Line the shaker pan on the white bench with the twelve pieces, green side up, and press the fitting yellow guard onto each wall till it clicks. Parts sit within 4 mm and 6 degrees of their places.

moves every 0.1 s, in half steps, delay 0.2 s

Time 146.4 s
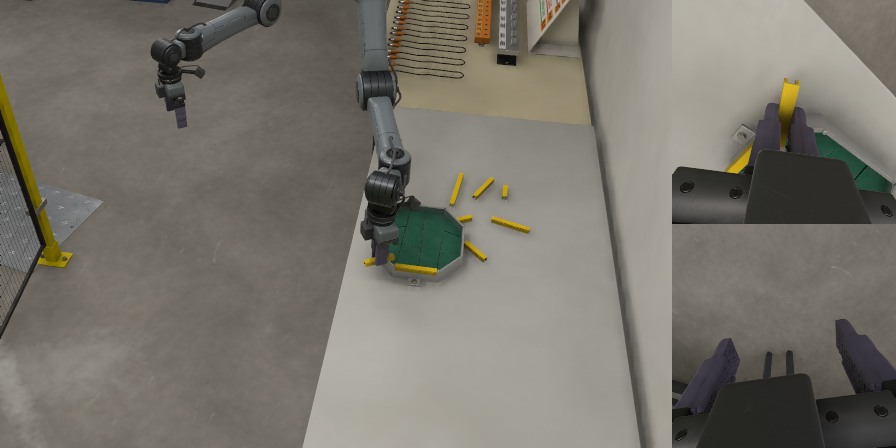C540 R385809731500600500454500589094e449750795 L531807575500600500467500595012e530743663

hold
hold
hold
L510500500500498500500
L527500503500494500500
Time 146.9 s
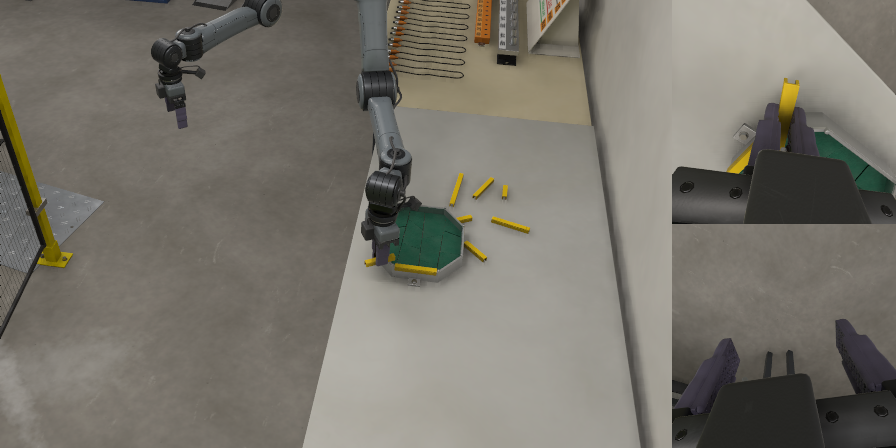C540 R385810731500600500454500589094e448750795 L531807575500600500467500595012e530743663

L561500505500484500500
L592500507500476500500
L614500511500470500500
L624498511500468500500
L619498510499470498500
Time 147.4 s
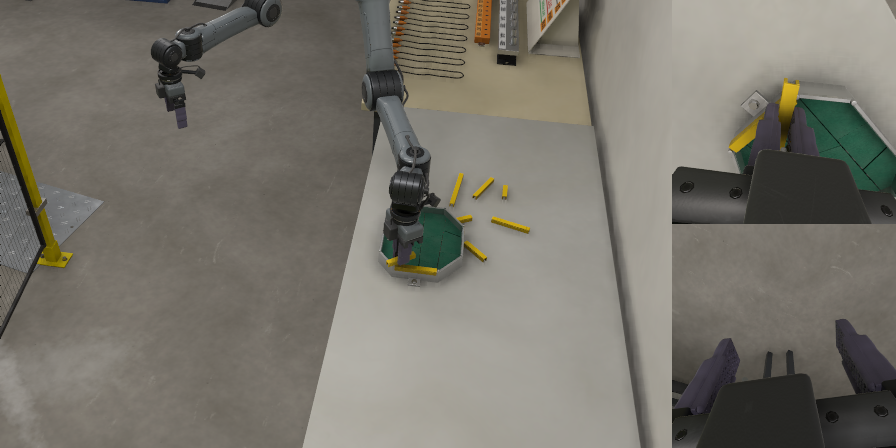C540 R385809731500600500454500589094e448750795 L550807576500600500451499587012e536743664

L603500509499474498500
L569500506500482500500
L534498502502492499500
L511500502500496497500
L503500500
